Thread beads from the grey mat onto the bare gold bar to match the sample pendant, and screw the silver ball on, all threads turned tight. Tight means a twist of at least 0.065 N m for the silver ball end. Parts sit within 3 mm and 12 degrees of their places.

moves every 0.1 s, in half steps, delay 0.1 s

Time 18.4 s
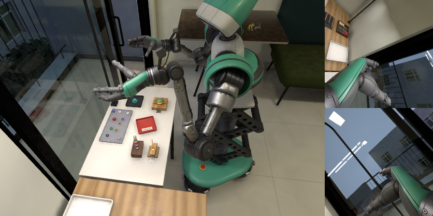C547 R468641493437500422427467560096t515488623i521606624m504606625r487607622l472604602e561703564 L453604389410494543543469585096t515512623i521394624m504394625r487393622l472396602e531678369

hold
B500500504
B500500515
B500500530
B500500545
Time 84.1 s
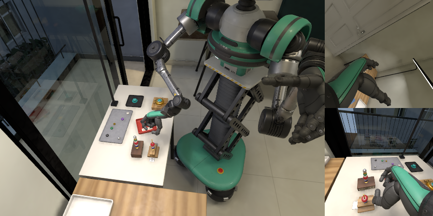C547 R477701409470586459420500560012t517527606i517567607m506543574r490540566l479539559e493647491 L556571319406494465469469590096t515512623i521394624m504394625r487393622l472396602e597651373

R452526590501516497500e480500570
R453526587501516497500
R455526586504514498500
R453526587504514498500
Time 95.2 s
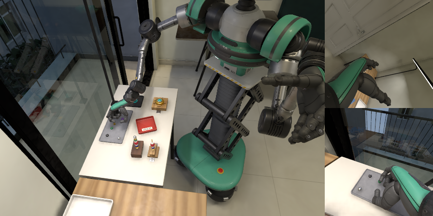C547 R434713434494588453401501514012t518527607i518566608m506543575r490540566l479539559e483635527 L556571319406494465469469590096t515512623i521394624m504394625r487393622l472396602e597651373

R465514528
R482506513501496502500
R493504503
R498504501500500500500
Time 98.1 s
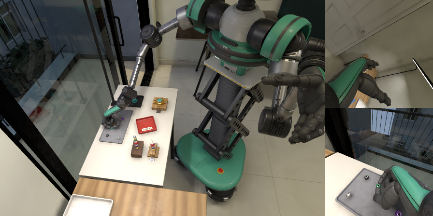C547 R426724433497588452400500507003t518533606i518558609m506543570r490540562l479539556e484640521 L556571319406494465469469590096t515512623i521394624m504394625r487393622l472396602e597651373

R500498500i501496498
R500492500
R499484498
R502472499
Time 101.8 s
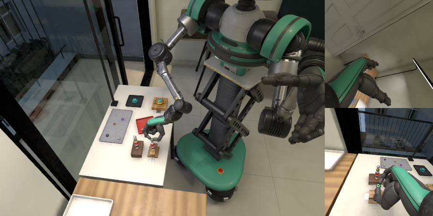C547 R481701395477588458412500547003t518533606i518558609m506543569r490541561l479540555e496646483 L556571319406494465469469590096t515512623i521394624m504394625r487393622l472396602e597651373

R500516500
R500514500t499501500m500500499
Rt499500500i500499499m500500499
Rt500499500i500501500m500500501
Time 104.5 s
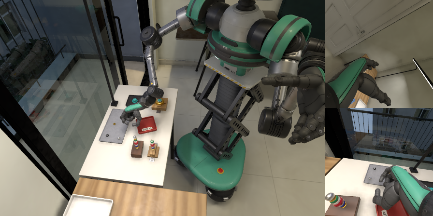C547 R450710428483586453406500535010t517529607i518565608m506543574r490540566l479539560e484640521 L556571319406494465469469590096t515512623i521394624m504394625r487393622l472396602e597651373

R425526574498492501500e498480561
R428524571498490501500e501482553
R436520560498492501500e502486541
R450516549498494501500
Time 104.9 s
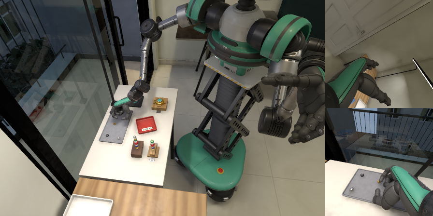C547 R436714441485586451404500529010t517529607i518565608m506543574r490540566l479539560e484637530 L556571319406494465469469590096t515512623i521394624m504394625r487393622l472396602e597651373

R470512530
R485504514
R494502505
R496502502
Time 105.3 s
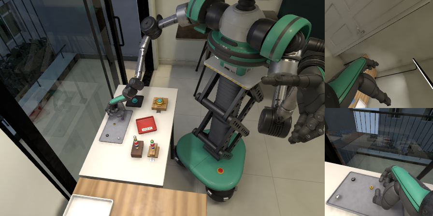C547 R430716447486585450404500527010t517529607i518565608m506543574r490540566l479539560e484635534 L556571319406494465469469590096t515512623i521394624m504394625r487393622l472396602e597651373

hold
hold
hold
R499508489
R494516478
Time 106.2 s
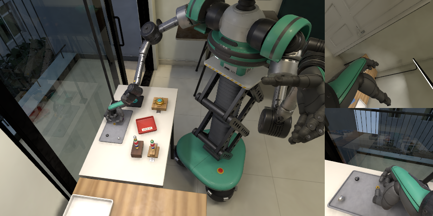C547 R428723440486586450404500527010t517529607i518565608m506543574r490540566l479539560e485640526 L556571319406494465469469590096t515512623i521394624m504394625r487393622l472396602e597651373

R500510500
R501504502500500500500
hold
Rt500503500i500497500
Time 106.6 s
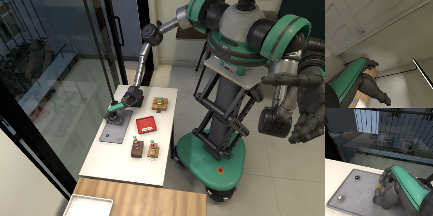C547 R428724440486586450404500527010t517529607i518565608m506543574r490540566l479539560e485641525 L556571319406494465469469590096t515512623i521394624m504394625r487393622l472396602e597651373

Rt500505500i500495500
hold
Ri500495500
Ri500495500
Rt500501500i500495500
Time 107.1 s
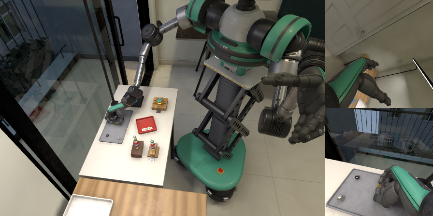C547 R428724440486586450404500527003t517534607i518560608m507543574r490540566l479539560e485641525 L556571319406494465469469590096t515512623i521394624m504394625r487393622l472396602e597651373

Rt500502500i500495500
Rt500500499i500499500
Rt501501498i501498498m500500499r500500499l500500499
Rm500500497r500500497l500500498
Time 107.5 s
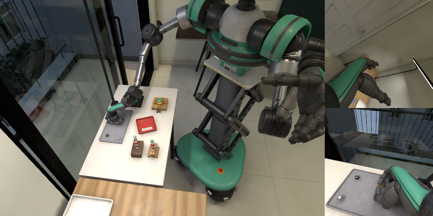C547 R428724441486586450404500527001t517534607i518557609m507543574r490540566l479539560e485641526 L556571319406494465469469590096t515512623i521394624m504394625r487393622l472396602e597651373

Rt500503499i500497499l500500497
Rm500500497r500500497
Rm500500497l500501498
Ri501497498r500501498
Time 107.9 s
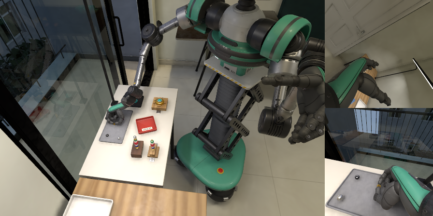C547 R428724440486586450404500527001t518534606i518557608m507543571r490540563l479539557e485641525 L556571319406494465469469590096t515512623i521394624m504394625r487393622l472396602e597651373

hold
R500498500
R500492500
R500484500
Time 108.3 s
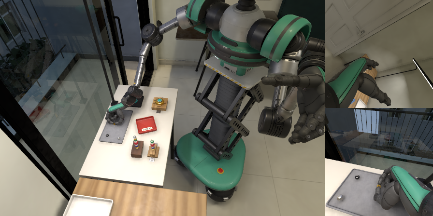C547 R428724440486586450404500527001t517534607i519556608m507543569r490541561l478540556e485641526 L556571319406494465469469590096t515512623i521394624m504394625r487393622l472396602e597651373

R498476501
R504468498e491478509
R523462482500502500500e492482502
R542462467500504500500
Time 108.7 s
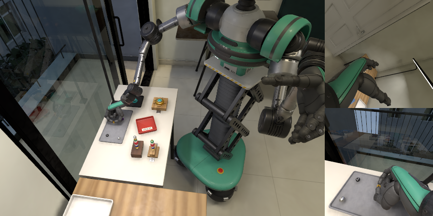C547 R429718440486585450404500527001t517534607i519556608m507543569r490541561l478540556e484637527 L556571319406494465469469590096t515512623i521394624m504394625r487393622l472396602e597651373

R562466450500506500500
R574468442500508500500
R579470439500510500500e501512455
R579470439500510500500e502510448
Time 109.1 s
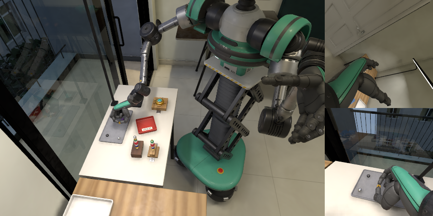C547 R440712431484585451405500531001t517534607i519556608m507543569r490541561l478540556e484639523 L556571319406494465469469590096t515512623i521394624m504394625r487393622l472396602e597651373

R579470437500508500500e505514442
R579470437500508500500e510516438
R579472437500510500500e514516433
R579470437500510500500e519514429
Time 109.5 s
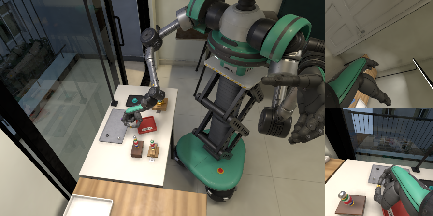C547 R459705416480585452408500539001t517534607i519556608m507543569r490541561l478540556e486642508 L556571319406494465469469590096t515512623i521394624m504394625r487393622l472396602e597651373

R579470439502508499500e521512425
R576472441502508499500e526510425
R570474446499508498500e529508431
R558476454499508498500e528504442
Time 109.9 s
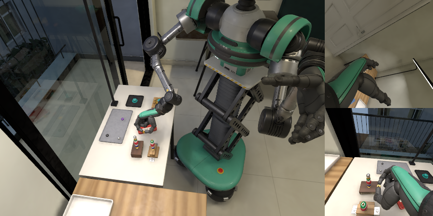C547 R475699403477586454411500545001t517534607i519556608m507543569r490541561l478540556e491645492 L556571319406494465469469590096t515512623i521394624m504394625r487393622l472396602e597651373

R539484470500504500500e520502459
R521492483
R508498494
R502502499
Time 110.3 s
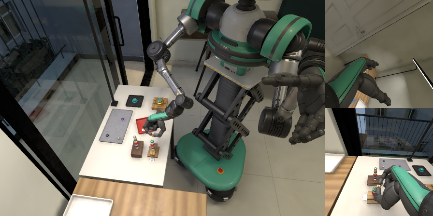C547 R483696397476586454412500547001t517534607i519556608m507543569r490541561l478540556e494645486 L556571319406494465469469590096t515512623i521394624m504394625r487393622l472396602e597651373

R498504501500502500500
R498504501
hold
hold
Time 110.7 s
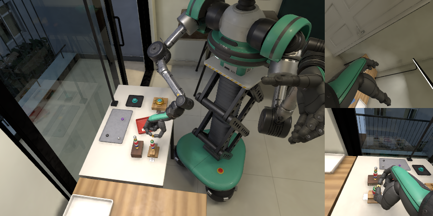C547 R483697397475586455412500548001t517534607i519556608m507543569r490541561l478540556e494645486 L556571319406494465469469590096t515512623i521394624m504394625r487393622l472396602e597651373

hold
R495500494
R490502485
R491504486
R497508493
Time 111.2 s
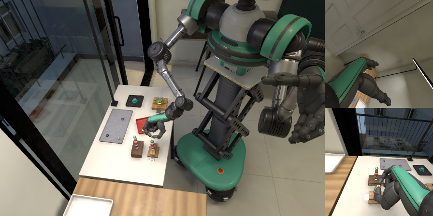C547 R481697395475586455412500548001t517534607i519556608m507543569r490541561l478540556e495645484 L556571319406494465469469590096t515512623i521394624m504394625r487393622l472396602e597651373

R499510498
R500512500
R500514500
R500514500t501502499i500498499m500500499
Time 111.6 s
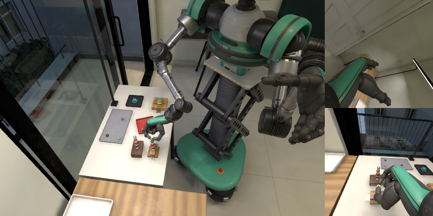C547 R481699394475586455412500548001t517534607i519556608m507543569r490541561l478540556e496646484 L556571319406494465469469590096t515512623i521394624m504394625r487393622l472396602e597651373

R500510500t500501500i500499500m500500499
Rt500499500i500501500m500500501
Rt500498500i500502500m500500501
Rt500497500i500503500
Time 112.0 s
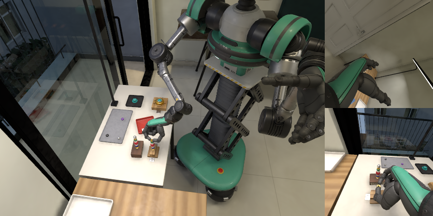C547 R481701394475586455412500548002t518533607i519557608m507543569r490541561l478540556e497647484 L556571319406494465469469590096t515512623i521394624m504394625r487393622l472396602e597651373

Rt500495501i499507500m500500501r500500501l500500501
Rt500494501i499508500m500500503r500500502l500500502
Rt500497500m500500504
Rr500500502l500500502
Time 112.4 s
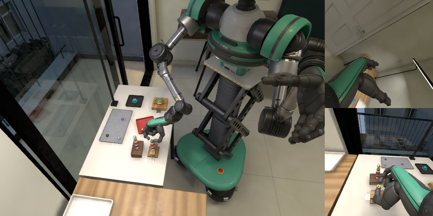C547 R481701394475586455412500548011t518527607i518565608m507543571r490541563l478540557e497647484 L556571319406494465469469590096t515512623i521394624m504394625r487393622l472396602e597651373

Rr500500502
Rm500500501
Rr500500502l501499501
Rr500499501l501499501
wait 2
R501486506
R495476513500498500500t500501500i500499500
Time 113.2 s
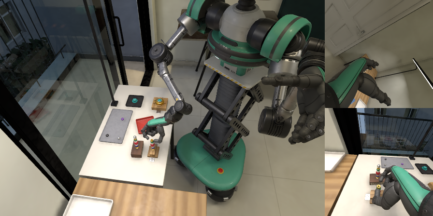C547 R481701394475586455412500548012t518527607i518566608m507543574r490540566l479539559e496647485 L556571319406494465469469590096t515512623i521394624m504394625r487393622l472396602e597651373

R467482527500492500500e467484538
R436494542500486500500e455478564
R415502554500482500500e455478582
R406508559498480501500e461478590
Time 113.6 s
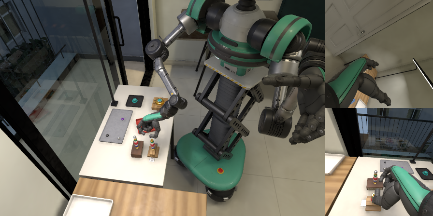C547 R472698401478586453409500542011t518528607i518565608m507543574r490540566l479539559e488643497 L556571319406494465469469590096t515512623i521394624m504394625r487393622l472396602e597651373

R406522559498482501500e472482585
R412536556500482500500e482488573
R416550552500482500500e491492560
R422558549498484501500e496496546
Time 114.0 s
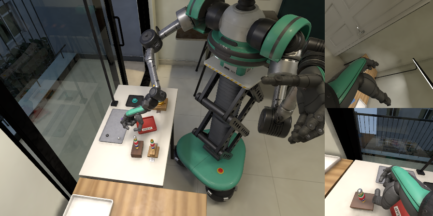C547 R453704413485585450404500528011t518528607i518565608m507543574r490540566l479539559e484640512 L556571319406494465469469590096t515512623i521394624m504394625r487393622l472396602e597651373

R433552541498486501500
R448544534500490500500
R466528521500494500500
R483514511
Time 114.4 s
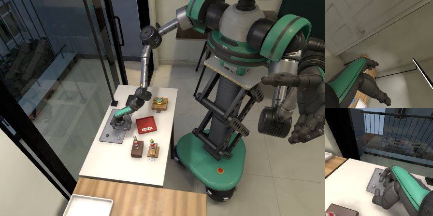C547 R440715422490585449402500519011t518528607i518565608m507543574r490540566l479539559e484640518 L556571319406494465469469590096t515512623i521394624m504394625r487393622l472396602e597651373

R495506504
R498504501500500500500
hold
hold
